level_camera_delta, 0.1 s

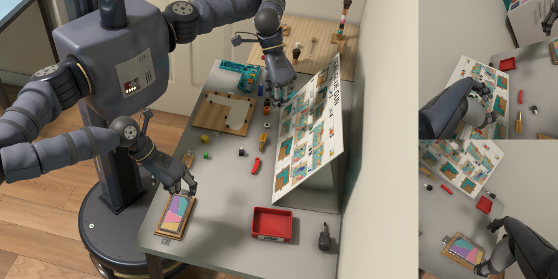R -95 960 742, 0 100 0, 96 0 -27, 84, tips 15 -3 124, 24 97 126, 7 96 125, -10 40 66, -22 39 60. L 187 875 1000, 0 100 0, -38 0 92, 29, tips 15 -25 125, 23 -68 126, 6 -69 126, -10 -40 66, -21 -39 60. Base. Camera 1099, 0 72 69, 100 0 0

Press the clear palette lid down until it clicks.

R500493500500500500499t500500500i500500500m500500500r500500500l500500500 L500500500500500500501t500500500m500500500r500500500l500500499 B500500500
